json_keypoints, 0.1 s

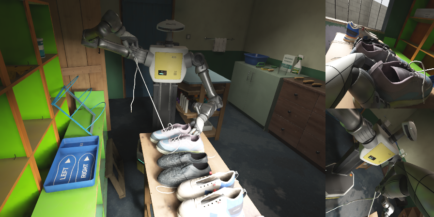R 452 -246 665, 9 25 -96, -81 58 7, 0, tips 21 62 131, 16 69 138, 7 49 68, -11 47 60. L 648 79 237, 6 -78 -63, -100 -6 -2, 66, tips 11 -5 134, 27 -87 136, 8 -88 135, -11 -91 131. Base. Camera 1611 -123 869, -90 6 -43, 4 100 5
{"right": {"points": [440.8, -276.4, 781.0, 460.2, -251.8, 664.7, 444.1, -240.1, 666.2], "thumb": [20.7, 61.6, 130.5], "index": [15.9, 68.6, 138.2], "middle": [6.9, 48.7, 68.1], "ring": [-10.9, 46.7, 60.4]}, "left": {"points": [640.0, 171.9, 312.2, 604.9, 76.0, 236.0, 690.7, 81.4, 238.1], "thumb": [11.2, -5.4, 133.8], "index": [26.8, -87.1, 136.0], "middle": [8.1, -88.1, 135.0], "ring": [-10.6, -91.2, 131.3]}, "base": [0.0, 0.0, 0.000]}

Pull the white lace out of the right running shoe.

{"right": {"points": [422.5, -257.8, 807.3, 443.5, -234.5, 691.1, 427.0, -223.2, 692.1], "thumb": [23.9, 90.7, 111.0], "index": [27.6, 13.2, 107.6], "middle": [6.9, 48.0, 67.9], "ring": [-10.9, 46.8, 60.4]}, "left": {"points": [639.5, 172.7, 303.7, 611.6, 77.2, 227.8, 682.5, 82.1, 228.8], "thumb": [16.2, -58.4, 121.8], "index": [22.9, -57.0, 129.0], "middle": [6.3, -69.5, 131.3], "ring": [-11.0, -84.5, 131.1]}, "base": [0.0, -0.1, 0.000]}
